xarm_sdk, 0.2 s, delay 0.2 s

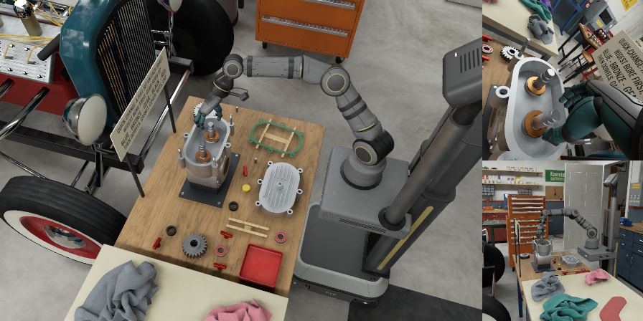R 607 57 990, -1 -2 -100, 64 77 -2, 53, tips 13 7 104, 18 72 105, 3 72 105. Base. Camera 273 860 2028, 15 -54 -83, -96 -28 1
arm.set_servo_cartesian([606.9, 57.1, 990.3, -179.0, 0.1, 140.0])
arm.set_gripper_position(555)
arm.move_thumb(12.8, 6.7, 104.5)
arm.move_index(17.9, 71.9, 105.3)
arm.move_middle(3.2, 72.1, 105.4)
base.move(0.0, 0.0, 0.0)

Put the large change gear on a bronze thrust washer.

arm.set_servo_cartesian([607.3, 57.7, 1004.6, -179.0, 0.0, 140.0])
arm.set_gripper_position(580)
arm.move_thumb(12.8, 4.7, 104.5)
arm.move_index(17.9, 74.9, 105.3)
arm.move_middle(3.2, 73.1, 105.4)
base.move(-0.1, 0.0, 0.0)
